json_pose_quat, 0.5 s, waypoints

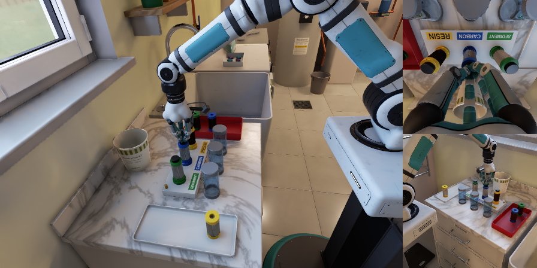R 651 -100 157, 0 1 -100, 87 50 0, 0, tips 0 -8 148, 13 -6 149, 7 5 150, -4 5 150, -12 -4 149. Base. Camera 479 557 650, 12 -80 -59, -99 -9 -8
{"arm": {"position": [0.651, -0.100, 0.157], "rotation": [0.002, -0.499, -0.866, -0.003], "gripper": 0.000, "thumb": [0.000, -0.008, 0.148], "index": [0.013, -0.006, 0.149], "middle": [0.007, 0.005, 0.150], "ring": [-0.004, 0.005, 0.150], "little": [-0.012, -0.004, 0.149]}, "base": [0.000, 0.000, 0.000]}

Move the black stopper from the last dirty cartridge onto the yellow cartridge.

{"arm": {"position": [0.650, -0.100, 0.162], "rotation": [0.002, -0.499, -0.866, -0.002], "thumb": [0.000, -0.001, 0.145], "index": [0.005, -0.001, 0.144], "middle": [0.004, -0.001, 0.146], "ring": [-0.003, -0.002, 0.146], "little": [-0.005, -0.001, 0.143]}}
